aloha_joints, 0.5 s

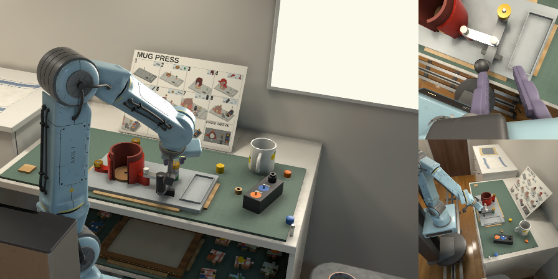R joints 33 -1 -2 132 36 51 -113, 400 -118 1021, 51 28 -82, 49 -87 0, 32. Torso joints 442. Base. Camera -822 -535 1762, 86 22 -46, 27 -96 5
[0.579, -0.024, -0.038, 2.310, 0.620, 0.888, -1.973, 0.44, 0.442, 0.000, 0.000, 0.000]

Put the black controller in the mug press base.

[0.580, -0.026, -0.039, 2.311, 0.620, 0.889, -1.974, 0.44, 0.442, -0.002, -0.127, 0.000]
